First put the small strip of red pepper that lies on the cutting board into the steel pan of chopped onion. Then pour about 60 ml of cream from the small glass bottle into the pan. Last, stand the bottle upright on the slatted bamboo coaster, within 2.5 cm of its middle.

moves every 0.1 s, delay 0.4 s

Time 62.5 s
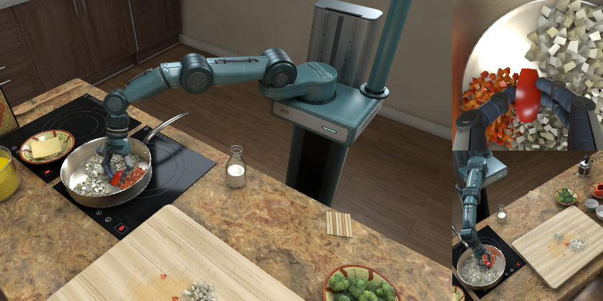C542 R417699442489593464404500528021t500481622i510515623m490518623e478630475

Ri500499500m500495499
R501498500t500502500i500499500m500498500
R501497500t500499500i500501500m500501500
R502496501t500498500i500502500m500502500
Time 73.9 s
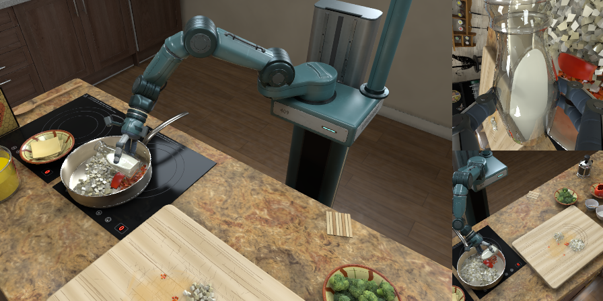C542 R424682440472561426502578563053t500465622i510532623m490533623e482609486

R501502501495500489500
R502500500495500489500
R502499501496500493500
R501499501498500497500
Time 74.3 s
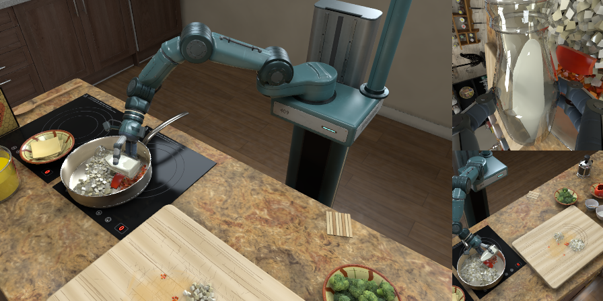C542 R424685440483558420517582555053t500465622i510532623m490533623e479616488

R501498500499500499500
hold
R502498500499500499500
hold
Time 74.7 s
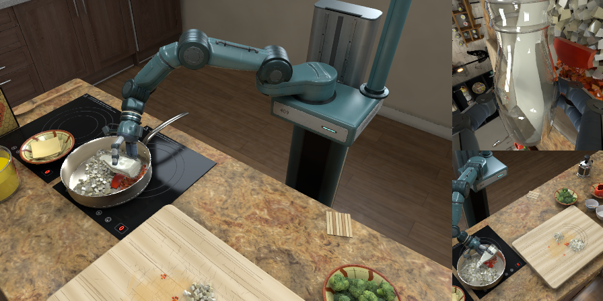C542 R424685440489555417526582551053t500465622i510532623m490533623e477620490

hold
R501498501500500499500
hold
R501499500499500499500
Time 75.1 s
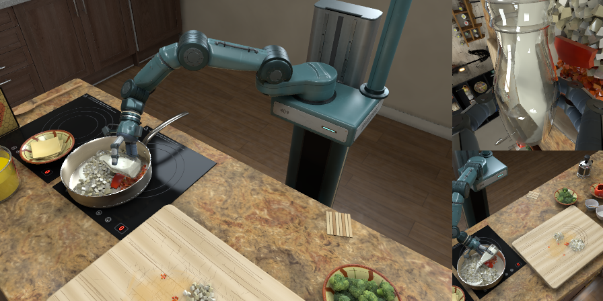C542 R424685440490554417527582550053t500465622i510532623m490533623e477621490

R502499500
R502499501499500499500
hold
R502498500500500499500
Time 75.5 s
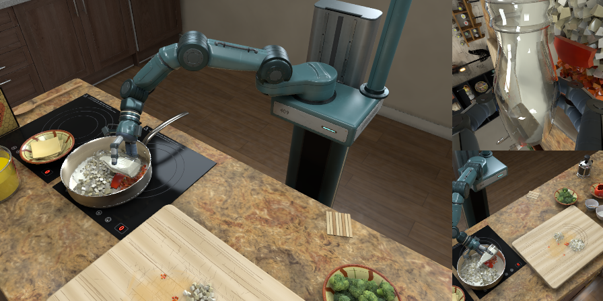C542 R424685440491554416529582550053t500465622i510532623m490533623e476622490

R502498500500500499500
R502499500499500499500
hold
R501498501
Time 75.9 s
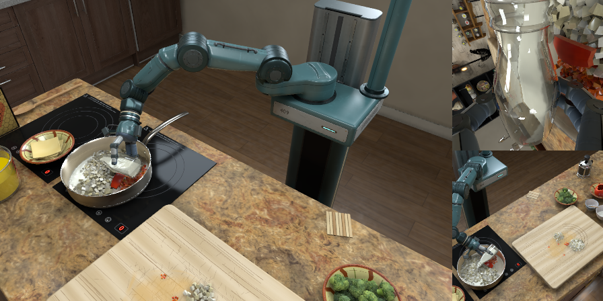C542 R424685440492554416530582549053t500465622i510532623m490533623e476622491

R501498501502500504500
R502498500505500508500
R503497499506500512500
R502495499507500515500
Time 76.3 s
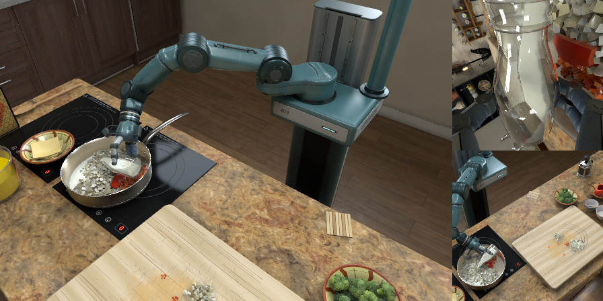C542 R424685440493553416531582549053t500465622i510532623m490533623e476623491

R502493500508500517500
R503490500509500517500
R504486500509500517500
R504482500509500517500
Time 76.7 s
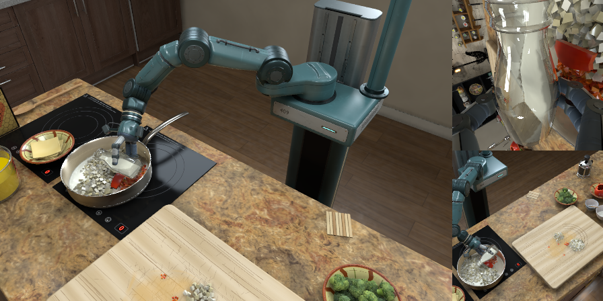C542 R424685440483557420517582555053t500465622i510532623m490533623e478616488

R504480500508499517500
R506480499507497517500
R510482498504493517500
R513485497501490516500
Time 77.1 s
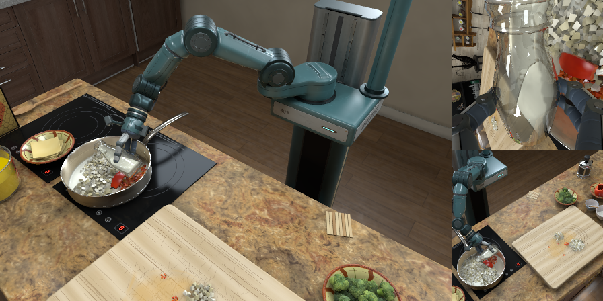C542 R424680440468561428497576565053t500465622i510532623m490533623e484605485

R516489497498486513500
R519492497496484510500
R520495497494483508500
R520497497494482507500
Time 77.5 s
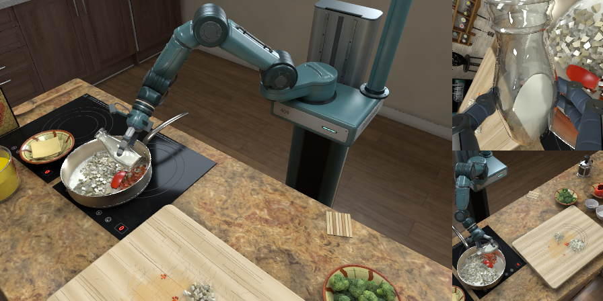C542 R427672439459556428473568568053t500465622i510532623m490533623e490599483

R520497497494482506500
R520497496493483506500
R520497496493483506500
R521497496494482506500
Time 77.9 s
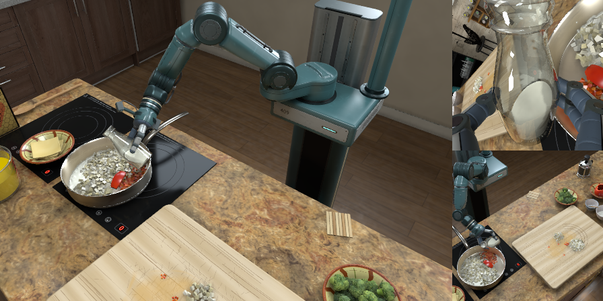C542 R435670438472546416449568553053t500465622i510532623m490533623e489600486

R521496496494482507500
R520496496493483507500
R520497495493483506500
R520497495494483506500
